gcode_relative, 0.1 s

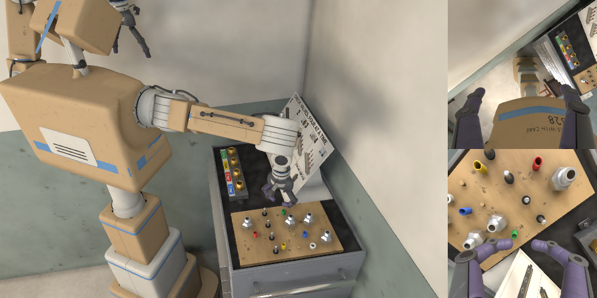R 185 -556 78, 0 0 -100, 17 99 0, 27, tips 0 -23 130, 0 21 131. L 295 60 535, 0 0 -100, 0 -100 0, 126, tips 0 75 146, 0 -74 147. Base. Camera -552 -729 941, 69 36 -63, 42 -91 -6

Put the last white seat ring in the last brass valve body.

T1 G91 G1 X-11.5 Y-20.2 Z-2.0 A-0.1 B0.2 C0.9 S26.9
